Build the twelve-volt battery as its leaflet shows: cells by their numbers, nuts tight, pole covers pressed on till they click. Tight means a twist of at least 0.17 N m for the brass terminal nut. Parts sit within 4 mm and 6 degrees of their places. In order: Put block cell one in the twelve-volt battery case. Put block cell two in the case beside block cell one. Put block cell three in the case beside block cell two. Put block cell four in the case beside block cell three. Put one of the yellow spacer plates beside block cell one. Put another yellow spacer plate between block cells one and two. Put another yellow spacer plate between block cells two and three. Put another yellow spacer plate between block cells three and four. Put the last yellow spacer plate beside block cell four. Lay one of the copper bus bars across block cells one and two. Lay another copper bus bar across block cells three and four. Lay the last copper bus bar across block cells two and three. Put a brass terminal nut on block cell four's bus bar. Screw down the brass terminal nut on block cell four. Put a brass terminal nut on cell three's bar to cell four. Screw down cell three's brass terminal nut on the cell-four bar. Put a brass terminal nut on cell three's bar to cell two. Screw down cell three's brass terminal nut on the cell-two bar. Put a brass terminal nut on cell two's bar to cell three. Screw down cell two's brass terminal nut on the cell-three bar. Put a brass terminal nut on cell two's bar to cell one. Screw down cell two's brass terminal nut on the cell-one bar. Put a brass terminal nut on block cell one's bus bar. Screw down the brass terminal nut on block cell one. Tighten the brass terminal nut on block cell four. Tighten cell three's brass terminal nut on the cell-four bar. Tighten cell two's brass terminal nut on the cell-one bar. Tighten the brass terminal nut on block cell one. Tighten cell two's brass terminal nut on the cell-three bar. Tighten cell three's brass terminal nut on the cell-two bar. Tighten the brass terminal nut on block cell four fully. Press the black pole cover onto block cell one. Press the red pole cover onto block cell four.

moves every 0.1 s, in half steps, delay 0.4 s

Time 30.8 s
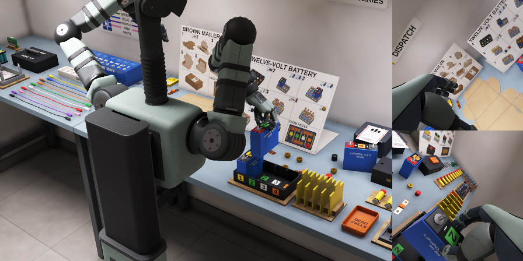C529 R542713628499600500578500437034t513516605i520563605m506562606r491536547e522621598 L452668717500600499437499422081t513510603i518411604m503411605r489410602e383640671

R498518496
hold
R500494496
hold
R500494498t503532489i499484496
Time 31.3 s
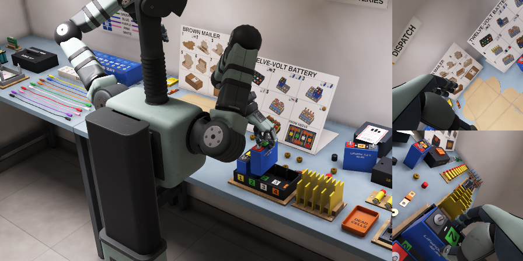C529 R542730628500600499577500437034t512516605i520562605m506563606r491536547e526630606 L452668717500600499437499422081t513510603i518411604m503411605r489410602e383640671

R494496503500502502500
R489500507
R490502505500502502500
R494504501
R500504496
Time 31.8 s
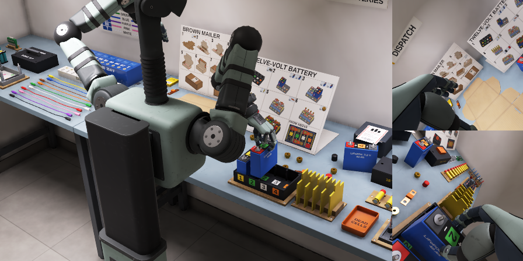C529 R542730629499600499577500436034t512516605i520562605m506563606r491536547e525630607 L452668717500600499437499422081t513510603i518411604m503411605r489410602e383640671

R500504496t504532488m498483494
R500504496
R500504498
hold
hold
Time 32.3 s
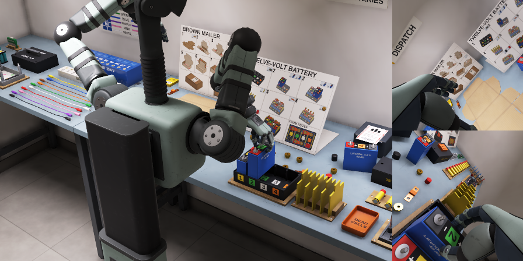C529 R540733630498600499577501436034t512516604i520562605m506563606r491536547e525632609 L452668717500600499437499422081t513510603i518411604m503411605r489410602e383640671

R500494496
hold
R500498496
R500514496
R500530496498498502500
R500530496
R500520498
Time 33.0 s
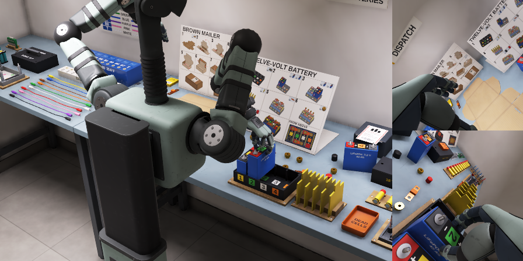C529 R540734630498600499577501436034t513516604i520563605m504563606r491536547e526633610 L452668717500600499437499422081t513510603i518411604m503411605r489410602e383640671

R500506496
R500498496
hold
hold
R500502498t502524493i498487497m500487496
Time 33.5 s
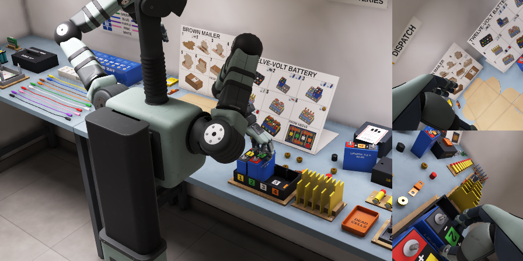C529 R540741630497600498577501436034t513516604i520563605m504563606r491536547e527638613 L452668717500600499437499422081t513510603i518411604m503411605r489410602e383640671

Rt501509498i499496499m500495499
Rt500499500i501500500m500500499
R498498498i501500500m500500499
Rt500498500i500501500m500500499
R498494498m500501500
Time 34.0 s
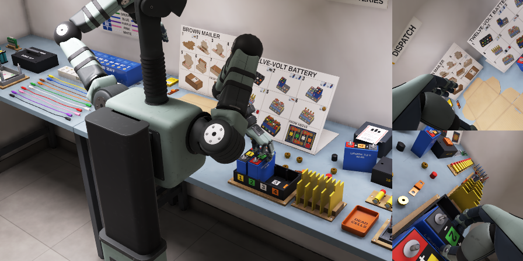C529 R540742630497600498577501436034t513517604i520563605m505563606r491536547e527638613 L452668717500600499437499422081t513510603i518411604m503411605r489410602e383640671

R498474498t500496500i500503500m500503500
R498452500500496500500t500490500i500506500m500506500r500499502
R493444515500474500500t500493500i500505500r500499504
R485448532500448498500t500496500i500502500m500502500r500499504
R479458552500424498500t500500501r500499505
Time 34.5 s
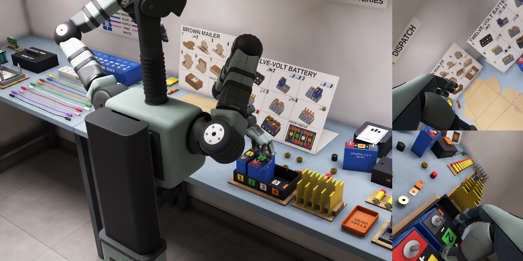C529 R540741630497600498577501436036t513516604i520565606m505565605r491536547e526637612 L452668717500600499437499422081t513510603i518411604m503411605r489410602e383640671

R474470565500408500500r500499504
R470478571500400500500t500501500r500499504
R470484571502398500500m501500500
R472490571502398500500e516488482
R472492571502398500500
